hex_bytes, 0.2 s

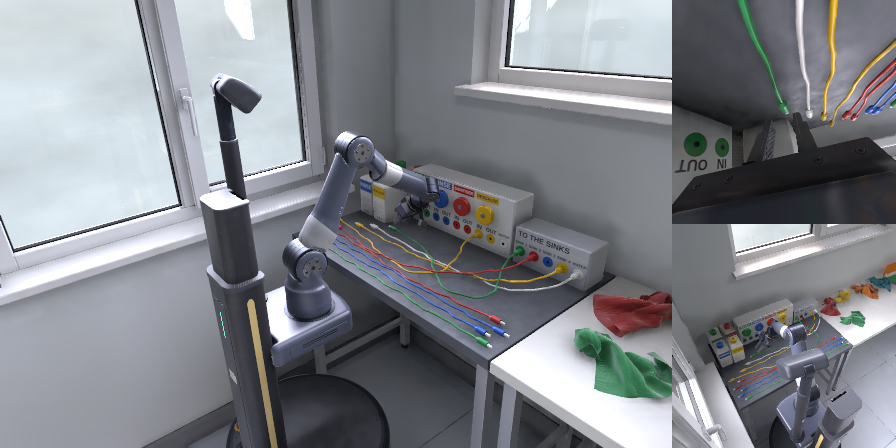R 193 754 1622, -36 74 57, -84 1 -54, 28. Base. Camera 812, -3 42 91, 100 6 0

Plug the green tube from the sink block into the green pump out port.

7D681093B800800800BF0800800800
